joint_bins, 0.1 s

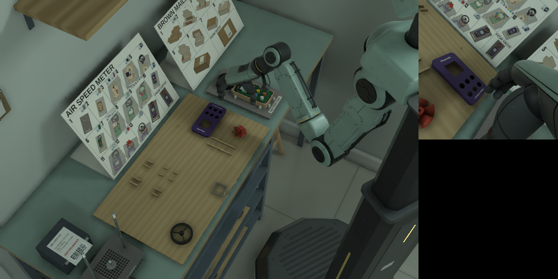R joints -5 8 117 23 -95 -32, 545 134 861, -1 -1 -100, 70 71 -1, 95, tips 20 -2 149, 31 113 150, 8 113 150, -13 48 80. Torso joints 612. Base. Camera -490 780 2288, 52 -27 -81, -47 -88 -1

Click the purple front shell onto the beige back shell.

114 129 126 115 134 147 201 128 128 128 128 128 128 128 128 128 128 128 128 128 128 128 128
